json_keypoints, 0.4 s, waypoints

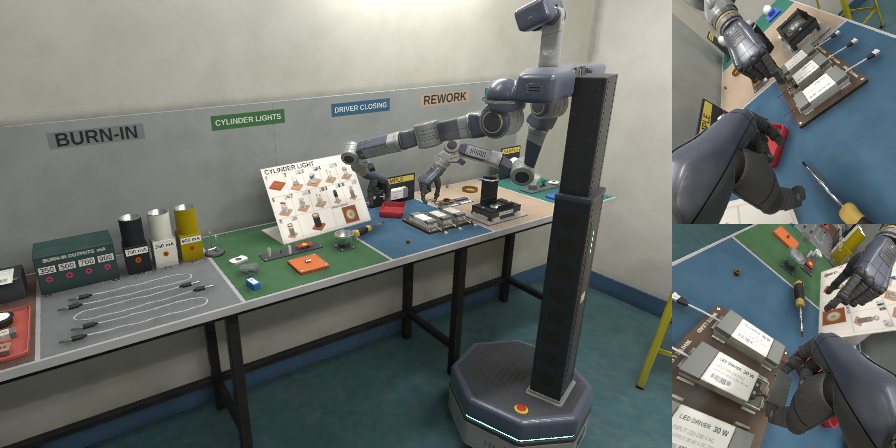R 466 -49 85, 0 0 -100, 39 92 0, 25, tips 15 19 124, 15 72 125, 7 45 63, -10 42 56, -22 41 51. L 582 150 116, -1 -3 -100, 35 94 -3, 37, tips 15 -11 124, 15 -83 125, 7 -44 74, -10 -40 66, -21 -39 60. Base. Camera -512 1675 733, 61 -70 -36, -76 -65 -3
{"right": {"points": [466.1, -49.2, 204.8, 457.4, -69.9, 84.8, 475.0, -28.8, 84.8], "thumb": [15.1, 19.0, 124.2], "index": [15.1, 72.2, 125.3], "middle": [6.7, 45.1, 62.5], "ring": [-10.0, 42.3, 56.1], "little": [-21.6, 41.4, 50.9]}, "left": {"points": [582.6, 153.1, 235.6, 592.0, 176.4, 114.8, 571.9, 122.9, 116.5], "thumb": [15.3, -11.1, 124.1], "index": [14.9, -82.7, 125.1], "middle": [6.5, -43.8, 74.0], "ring": [-9.6, -40.5, 66.2], "little": [-21.5, -38.8, 59.5]}, "base": [0.0, 0.0, 0.000]}

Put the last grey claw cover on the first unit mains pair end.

{"right": {"points": [462.9, -46.4, 183.8, 457.6, -60.5, 63.8, 468.1, -32.7, 63.7], "thumb": [16.2, 36.2, 120.4], "index": [17.1, 55.5, 121.5], "middle": [6.7, 44.6, 63.2], "ring": [-10.5, 41.8, 56.6], "little": [-21.0, 40.6, 51.6]}, "left": {"points": [582.6, 153.0, 235.7, 591.8, 176.2, 114.9, 571.8, 123.0, 116.5], "thumb": [15.4, -11.2, 124.1], "index": [14.9, -82.1, 125.1], "middle": [6.5, -43.8, 74.1], "ring": [-9.6, -40.5, 66.3], "little": [-21.1, -39.3, 59.1]}, "base": [-0.1, -0.1, 0.000]}
